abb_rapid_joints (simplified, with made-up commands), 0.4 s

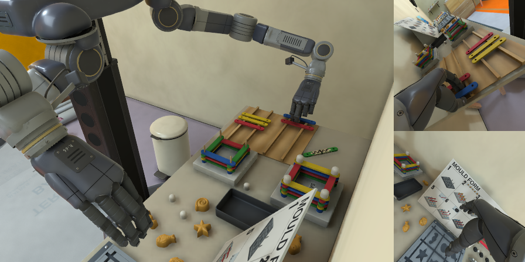R joints 99 74 -54 103 82 -91 -3, 371 -472 1053, 0 0 -100, 100 0 0, 96, tips 15 -12 123, 21 106 124, 4 106 125, -13 107 122, -28 104 102. L joints 38 73 -89 37 115 -86 -107, 552 274 806, 0 0 -100, 19 98 0, 19, tips 15 -30 125, 23 -64 125, 6 -64 125, -10 -40 66, -22 -39 60. Torso joints 547. Base. Camera 629 -660 1397, -38 72 -58, 90 43 -7
T_ROB_R: MoveAbsJ [98.6,73.9,-53.5,103.3,82.3,-91.3,-3.3], v10, fine, tool0;
T_ROB_R: g_MoveTo 96.0;
T_ROB_R: Set_thumb [14.9,-12.0,123.1];
T_ROB_R: Set_index [21.1,105.6,124.2];
T_ROB_R: Set_middle [3.9,106.3,125.3];
T_ROB_R: Set_ring [-12.5,106.7,121.6];
T_ROB_R: Set_little [-28.1,104.3,102.2];
T_ROB_L: MoveAbsJ [38.4,72.7,-88.7,37.2,115.0,-85.9,-106.6], v10, fine, tool0;
T_ROB_L: g_MoveTo 18.9;
T_ROB_L: Set_thumb [15.0,-30.0,124.6];
T_ROB_L: Set_index [23.2,-63.9,125.5];
T_ROB_L: Set_middle [6.4,-63.8,125.5];
T_ROB_L: Set_ring [-9.8,-40.1,66.0];
T_ROB_L: Set_little [-21.7,-39.4,59.9];
Set_torso [546.8];
Set_base [0.0,0.0,0.0];

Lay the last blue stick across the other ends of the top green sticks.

T_ROB_L: MoveAbsJ [38.4,72.6,-88.8,37.2,114.9,-85.9,-106.6], v10, fine, tool0;
T_ROB_L: g_MoveTo 7.8;
T_ROB_L: Set_thumb [15.0,-36.0,124.6];
T_ROB_L: Set_index [24.2,-58.9,125.5];
T_ROB_L: Set_middle [6.4,-58.9,125.5];
T_ROB_L: Set_ring [-9.8,-40.2,65.4];
T_ROB_L: Set_little [-21.5,-39.4,60.0];
